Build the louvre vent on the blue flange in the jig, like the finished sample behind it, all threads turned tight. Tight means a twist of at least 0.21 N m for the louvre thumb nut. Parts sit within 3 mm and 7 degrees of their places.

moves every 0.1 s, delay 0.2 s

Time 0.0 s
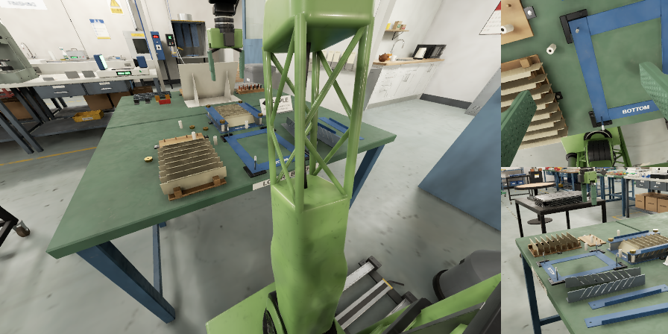C537 R479527430500600500590500544104e515471321

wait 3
Re500496500
R500501500
Re500491500
Re500489500
Re500487500
Re500488500
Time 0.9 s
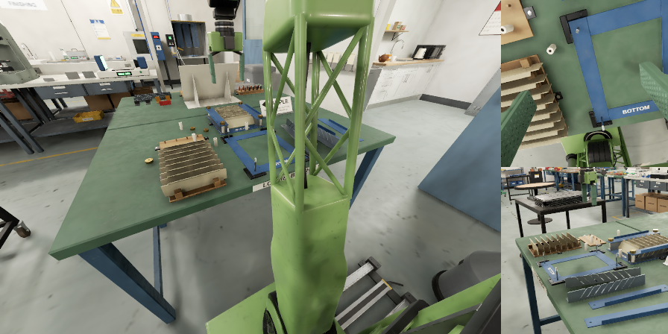C537 R479530430500600500590500544104e516471321

Re500486500
Re500484500
Re500483500
Re500482501
Re500481501
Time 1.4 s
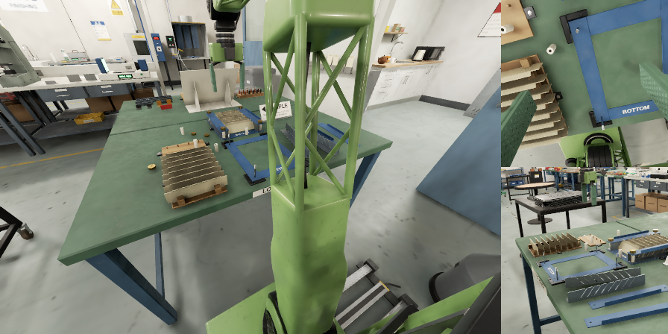C537 R479538430500600500590500544104e516471321

Re499480501
Re499480502
Re499480502
Re499480502
Re499480503
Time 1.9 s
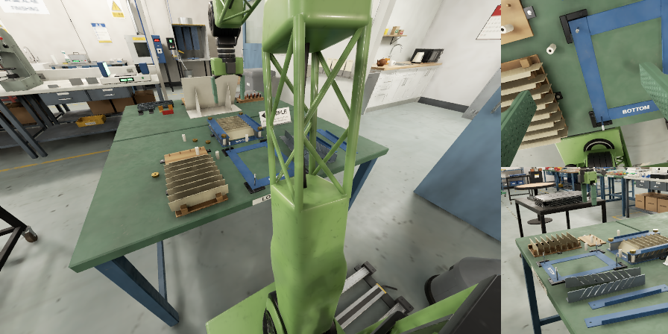C537 R479550430500600500590500544104e515471322

Re499480503
Re499480503
Re499480504
Re498480504
Re498480505
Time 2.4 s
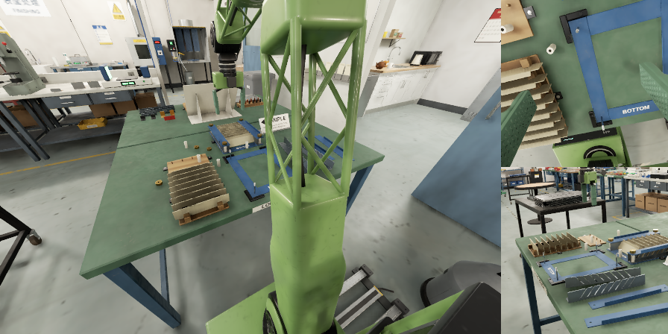C537 R479561430500600500590500544104e515471324

Re498480505
Re498481505
Re498482505
Re498482506
Re498481506
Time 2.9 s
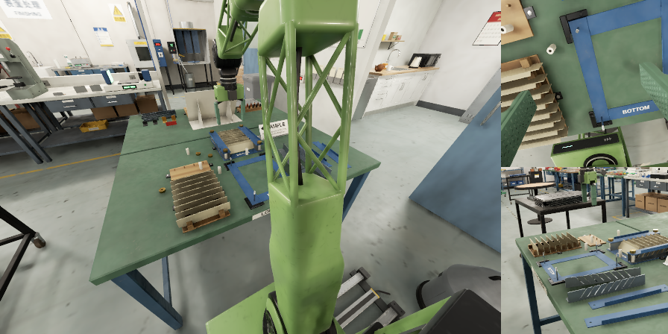C537 R479571430500600500590500544104e514473326

Re498481506
Re498482506
Re498483506
Re498486505
R500499500e498489504
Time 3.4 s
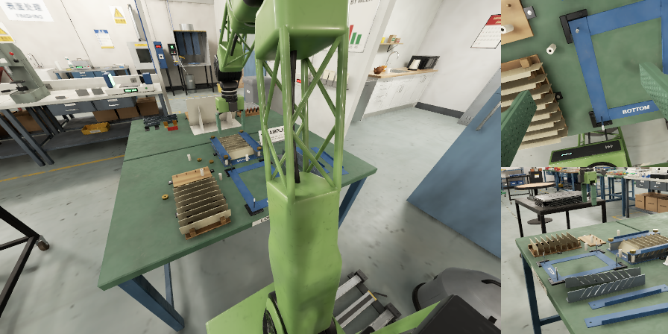C537 R479583430500600500590500544104e512474330

Re499491503
hold
Re499494502
hold
hold
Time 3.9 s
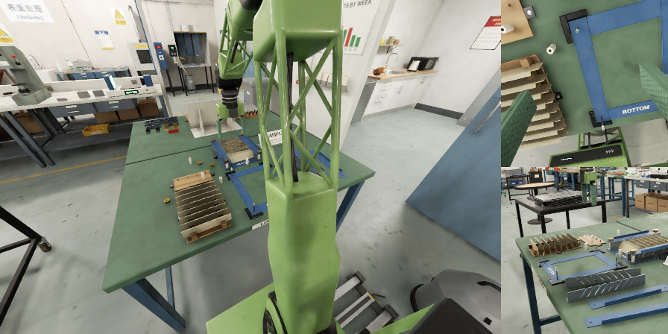C537 R479588430500600500590500544104e512474332

hold
hold
hold
B500503497
B500510487
B500520475
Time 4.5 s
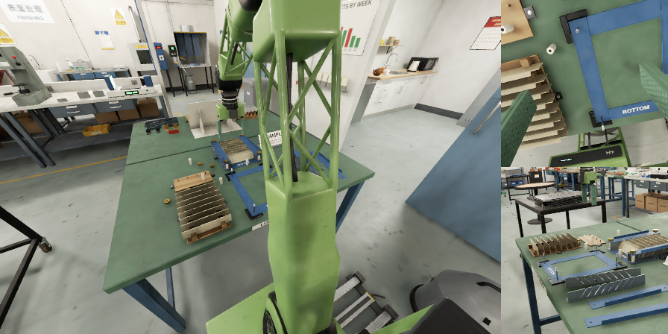C537 R479589430500600500590500544104e512474332

B500530462
B499539451
B497547441
B494554434
B491559428
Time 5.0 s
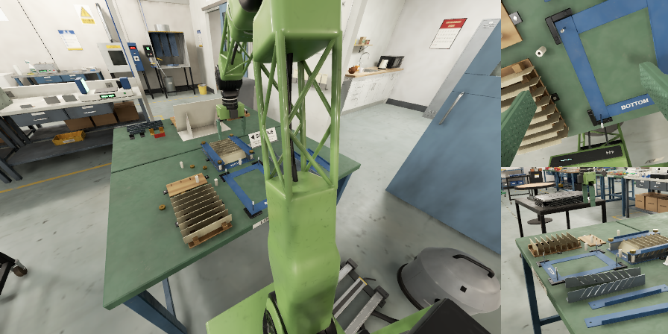C537 R479589430500600500590500544104e512474333

B487561425
B484561423
B481559424
B478555427
B477550433
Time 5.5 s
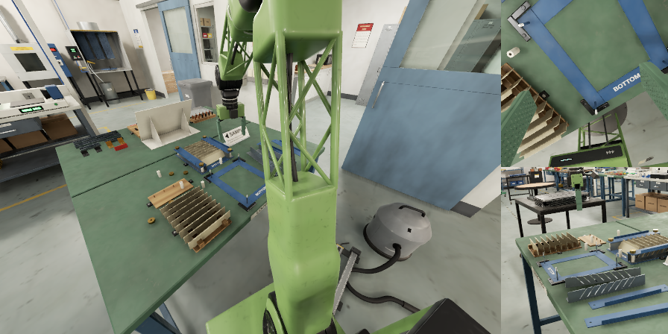C537 R479589430500600500590500544104e512474334

B477543440
B479535449
B483526460
B487518472
B493510484
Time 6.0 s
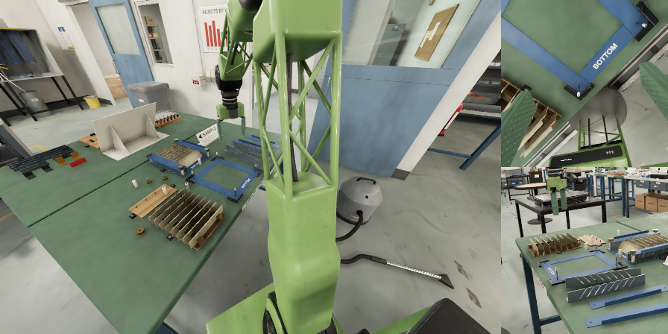C537 R479589430500600500590500544104e512474333

hold
hold
hold
hold
hold
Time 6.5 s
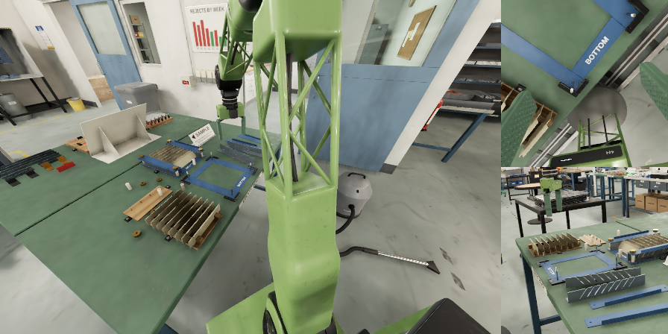C537 R479589430500600500590500544104e512474332

R500507509500498500460
R499515519500496500500
R499525530500494500500
R499530536500492500500
R499533541500491500500
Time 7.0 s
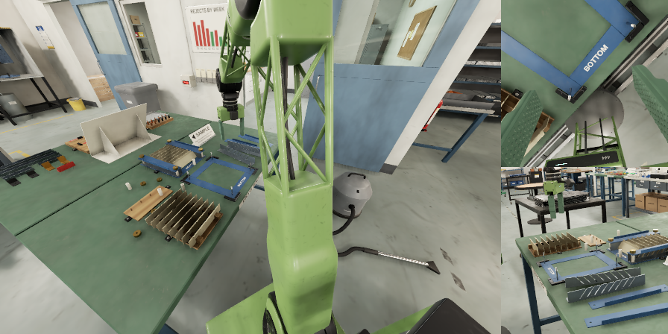C537 R479594438500600500587500549075e510478340

R498534543500491500500
R499534542500491500500
R498534542501491500500
R498533542501491500500
R499533542501491500500
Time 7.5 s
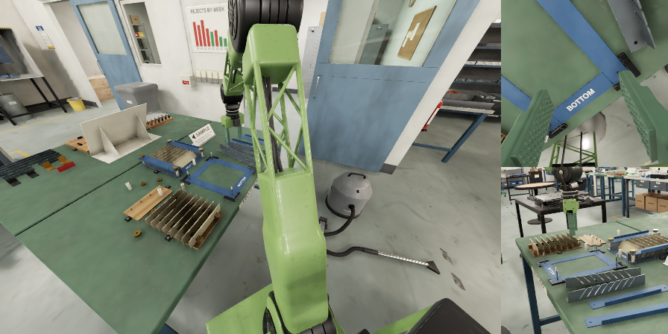C537 R478611458500600499579500561064e506488360

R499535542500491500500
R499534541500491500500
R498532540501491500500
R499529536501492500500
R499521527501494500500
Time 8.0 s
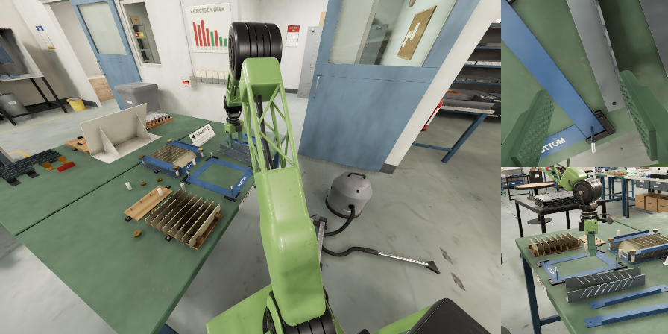C537 R477631483500600499566500575064e502508387

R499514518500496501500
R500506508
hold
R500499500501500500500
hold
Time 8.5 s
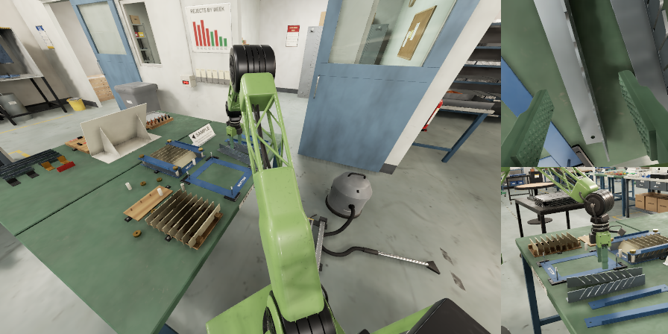C537 R477638491499600499561501579064e501515395

hold
R489500509
R478500518
R475502520500500499500
R481500517
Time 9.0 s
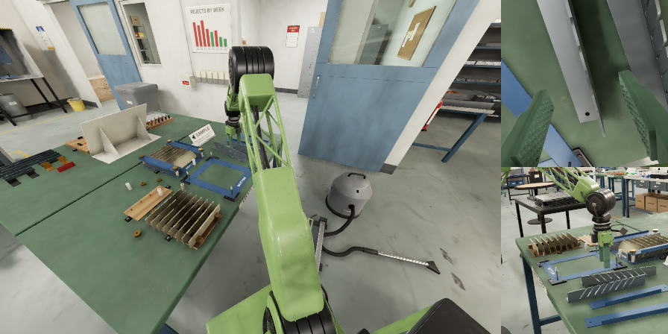C537 R473638495499600500561500579064e499518397

R489500510
R496501503
hold
hold
R496509504500499500460
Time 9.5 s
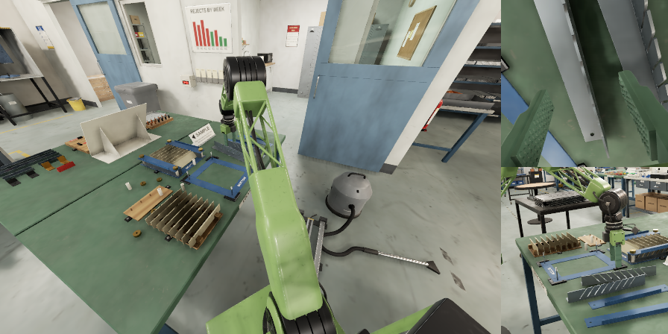C537 R467637500500600500561500579064e495522400

R492518508500499500460
R493530507500500500460
R497534502500500500466
R499530500
R500522500
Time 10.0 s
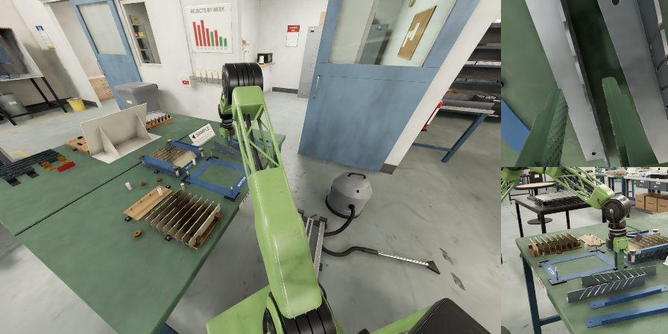C537 R465649502500600500560500580020e493529405

R500514500
R500511500
hold
R500501500
R500500500500500500486
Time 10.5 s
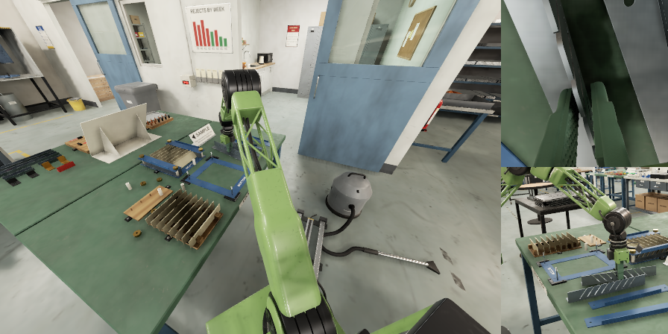C537 R465657502500600500560500580014e492532408

hold
hold
hold
hold
hold
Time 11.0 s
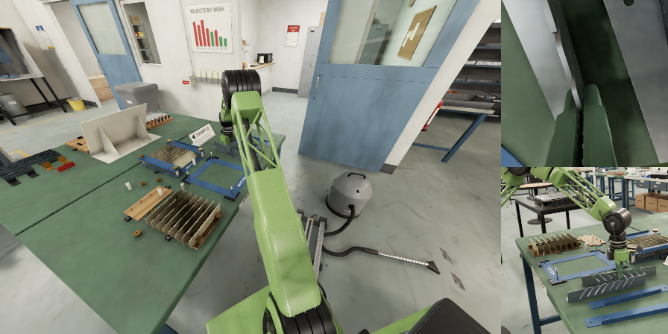C537 R465657502500600500561500580003e492532408

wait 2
R500485500
R500469499500502500500
R500456495500509501500
R500454491500518501500
R501467486500528500500
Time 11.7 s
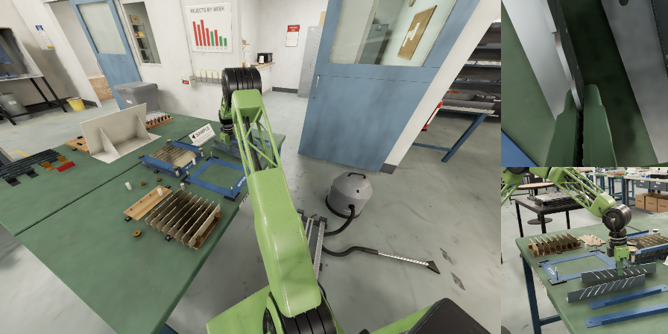C537 R465651502500600500561500579003e492529406

R501484481500535500500
R501496480500538500500
R501497479500538500500
R501498479499539500500
R501499479499539500500
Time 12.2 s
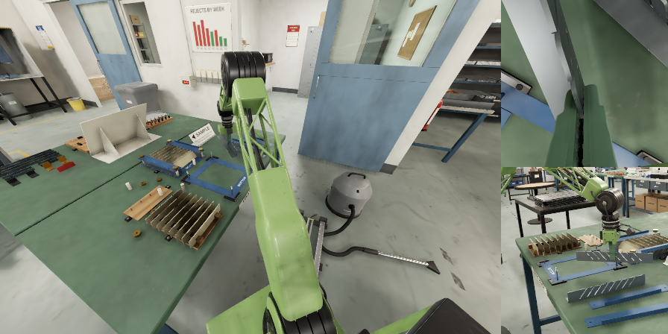C537 R465638494500600501593500536003e494518396

R502498480500539500500
R501497480500539500500
R501499479500539500500
R501499479500539500500
R502497479500539500500
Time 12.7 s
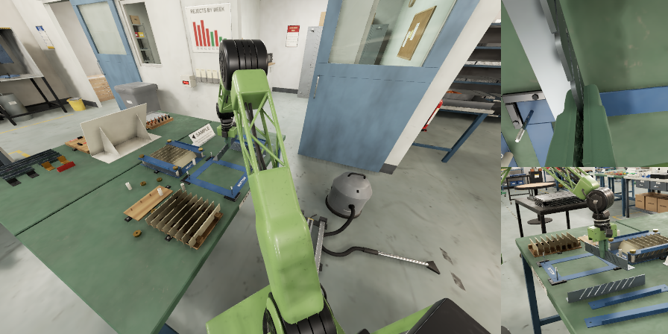C537 R466637483500600500593500463003e495512390

R502498480500539501500
R501499480500539501500
R501497479500539500500
R501498480500539500500
R501498480500538500500
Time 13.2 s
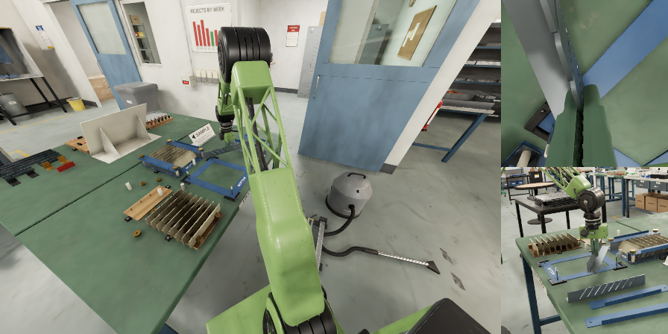C537 R466638472500600500542500409003e495506383

R501498480500537500500
R500499482500535500500
R501500486500526500500
R501500491500517500500
R501499496500508500500
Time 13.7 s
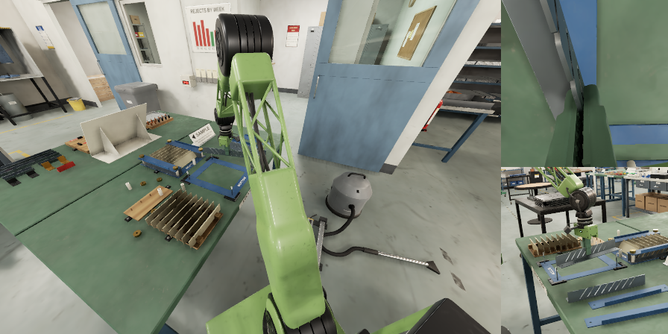C537 R467638460500600500467500406003e496500376

hold
R500498500500500500500
hold
R500499500
R500501500
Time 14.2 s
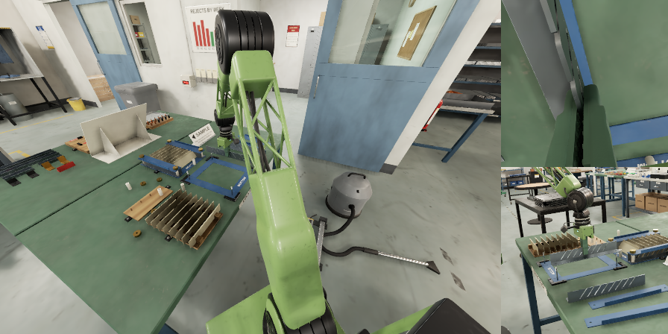C537 R467638459500600500457500409003e496500375

R500503500
R500504500500501501500
R500504500
R500504500500500500500
R500504499
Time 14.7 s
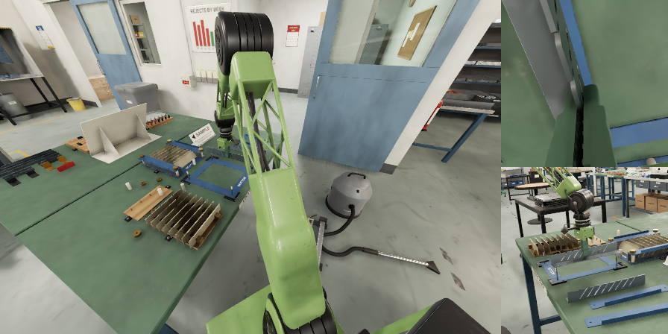C537 R467640459499600500457500410003e496501377

R500504499
R500504500
hold
hold
hold
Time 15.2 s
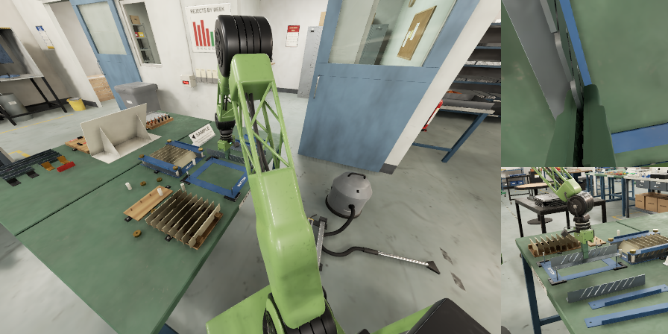C537 R467643458499600500457500410003e495502378

hold
R500508499
R500517499
R500522500
R500520500
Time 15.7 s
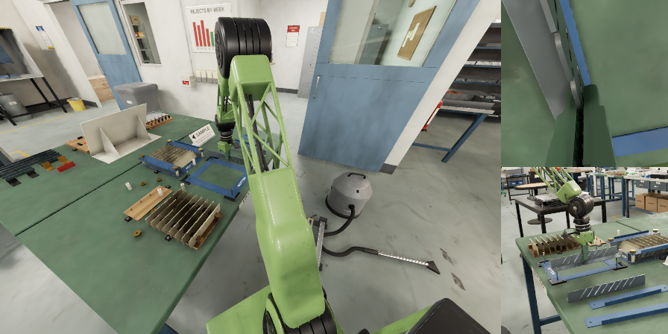C537 R467647458500600500457500410003e494503380

R500515500
R500510500
R500505500
R500502500
R500500500
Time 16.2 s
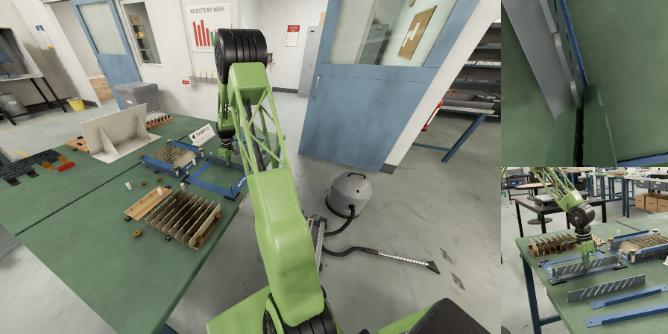C537 R467655458499600500457499410003e493507384

R500500500
hold
hold
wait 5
R500500500500500500510
R500500500500500500508
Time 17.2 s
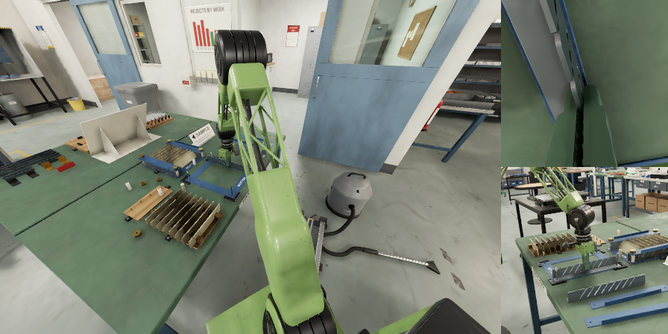C537 R467656459499600500457500410003e493508384

hold
hold
R500498500
R500492500
R500485500
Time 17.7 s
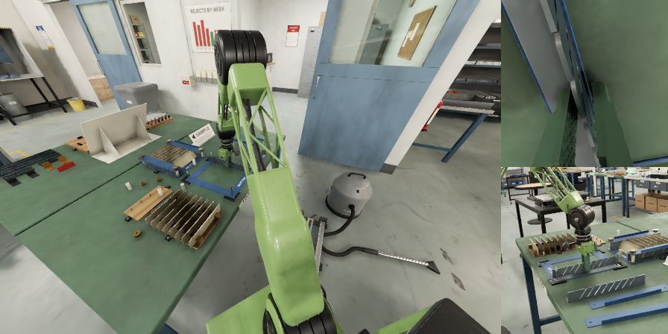C537 R467656459499600500457500410016e493507384

R501477500
R503471504
R508467515
R513470528499501500540
R520484539499501500540
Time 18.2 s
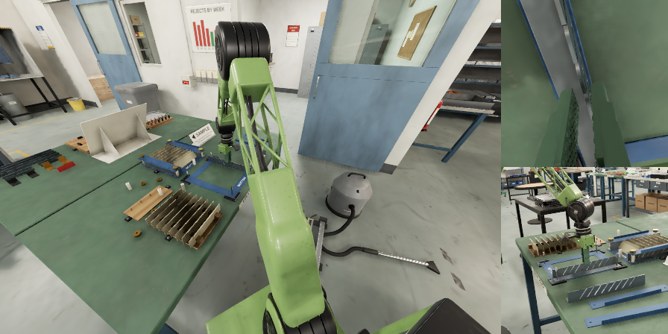C537 R467646459499600500457500410014e495503380

R524496546500501499540
R525500549500501499534
R524500549
R525500550501501500500
R525500548
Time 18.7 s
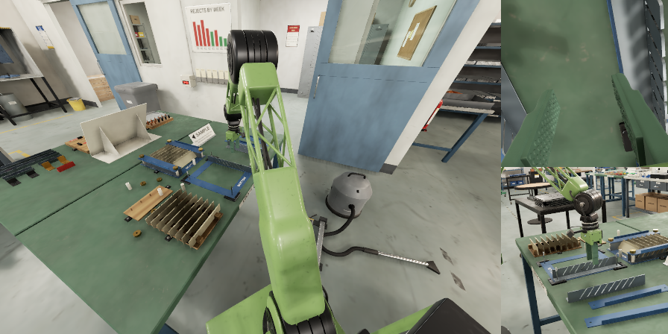C537 R478638480500600499456499410058e502509389

R523500546501501500500
R520500540
R514500529
R509499517
R503500508
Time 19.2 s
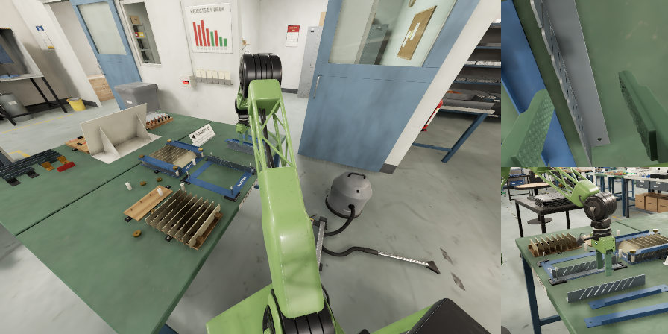C537 R491638505500600499454499411064e508522403

hold
hold
hold
R500509499500501500460
R500520499500501500460
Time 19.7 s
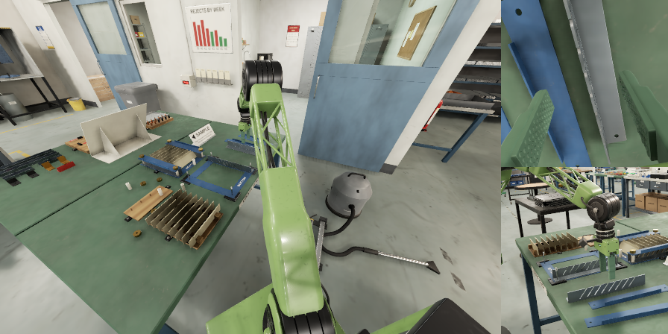C537 R493638509500600500454500411064e509525406

R500530500500500500460
R499532499500500500460
R499527500500500500470
R500521500
R501515500
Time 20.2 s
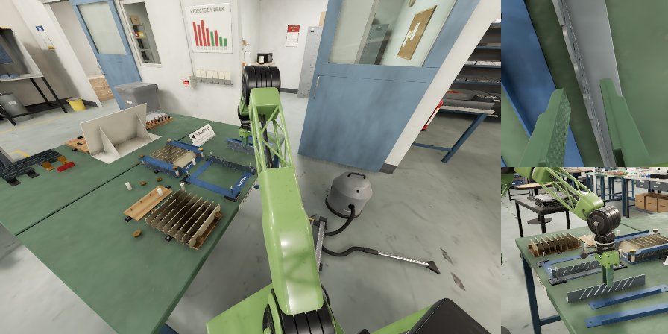C537 R493650509500600500454500411023e509529409

R500510499
R500505500
hold
R500500500
R500500500500500500486
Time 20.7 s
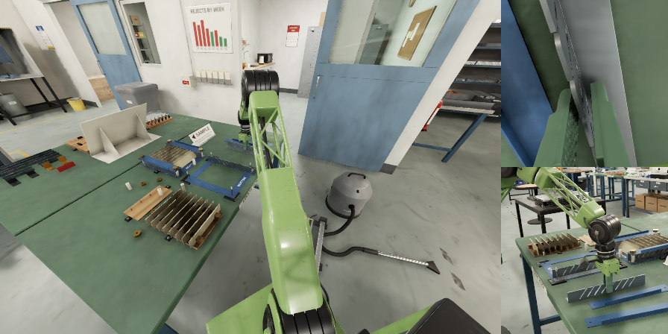C537 R493657509500600500454500411014e508532412

R500500500
hold
hold
hold
hold
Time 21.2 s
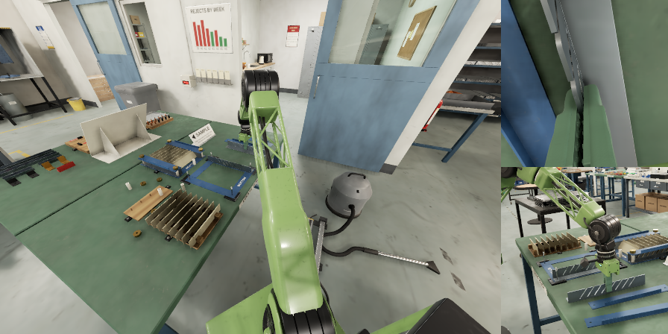C537 R493657509500600500454500411003e508532412

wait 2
R500485500
R499470499
R496457492
R491455483
R485467468
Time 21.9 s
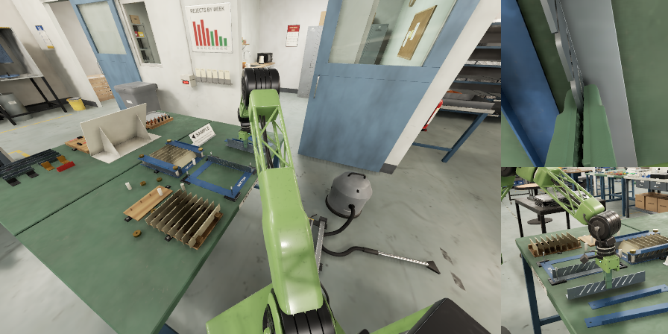C537 R493649508500600500454500411003e509527408

R479482457500499500500
R476494452
R476497451
R477498451
R476498451
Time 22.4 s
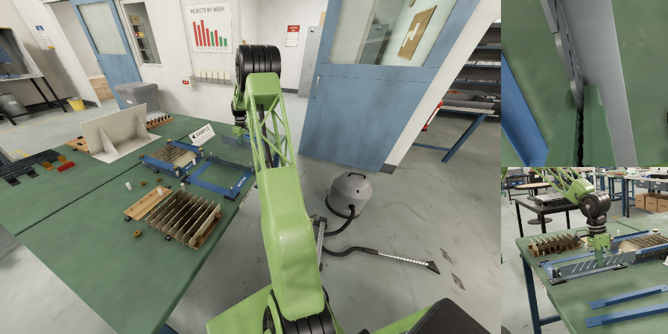C537 R484638491500600500454500411003e505514395

R476498451499499500500
R476498451
R476498451
R476498451500499500500
R476498451
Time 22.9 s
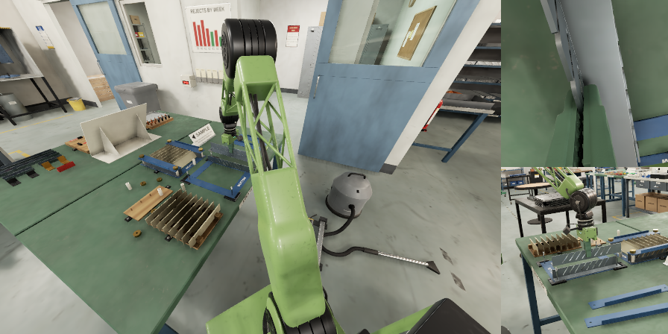C537 R471638465500600500455500411003e498502379

R476498451
R476498451
R477498451499499500500
R478498453
R479499457
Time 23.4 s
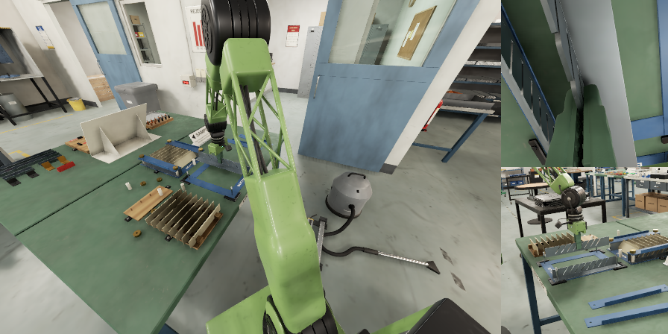C537 R458638438500600501456501410003e491493363

R484500468
R490501480
R495500491
hold
hold
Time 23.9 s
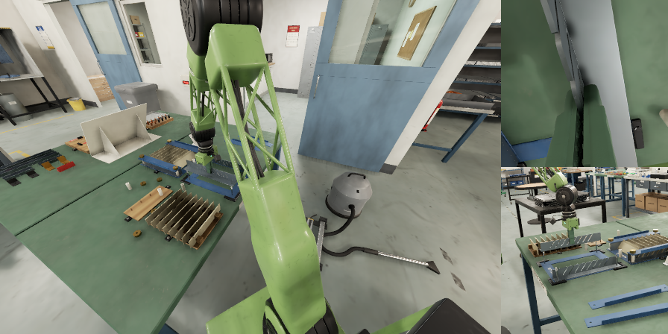C537 R448638418500600500457500410003e486488352

hold
hold
R501500500
R501503500
R500504500
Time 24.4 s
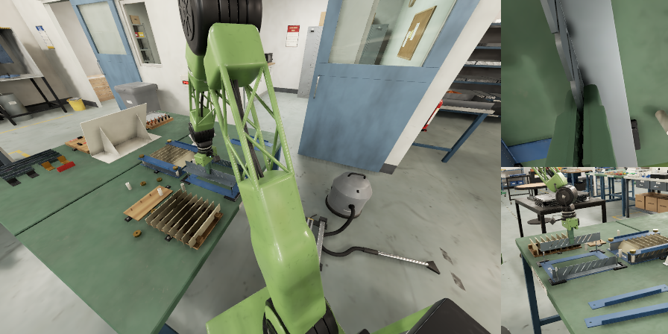C537 R448638418500600500457500410003e486488352

R500504500499499501500
R500504500
R500504500500500500500
R500504500
R500505500
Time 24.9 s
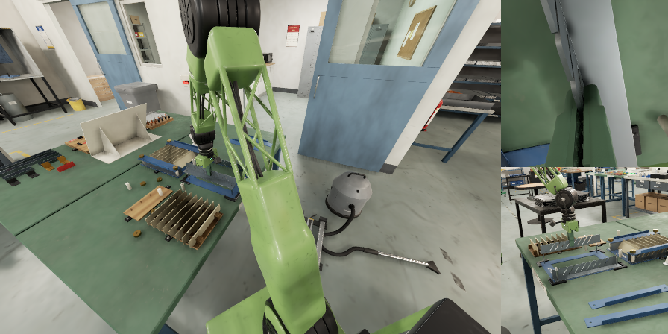C537 R448641418500600499457499410003e485490354

hold
hold
hold
hold
R500493500
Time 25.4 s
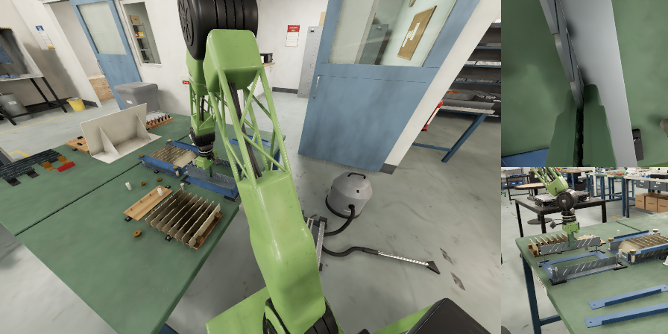C537 R448643418500600500457500410003e484490355

R500487500
R500485500
R500488500
R500492500
hold
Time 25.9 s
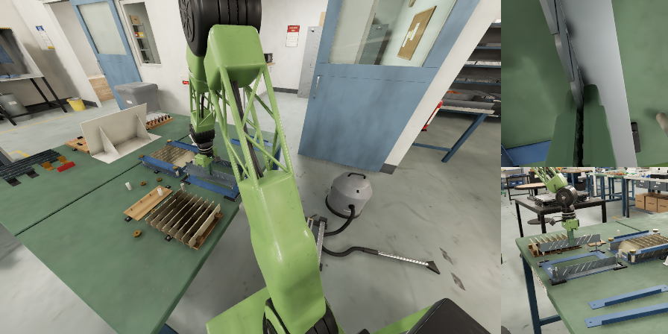C537 R448638418500600500457500410003e486488352

hold
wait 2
R500501499500500501500
R500503499501500501500
R500504500501500501500
R500503500501500501500
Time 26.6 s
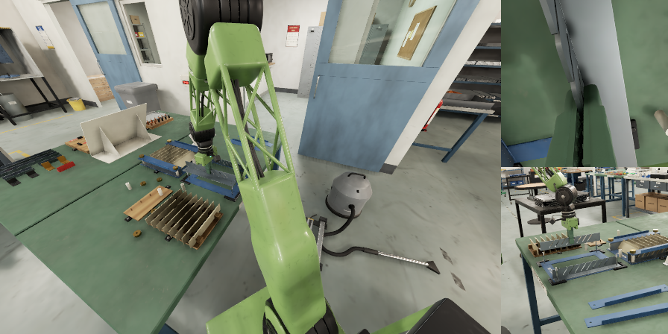C537 R448639418499600500457500410003e486488352

R501504500
R501504500
R500504500
R500504500
R500504500
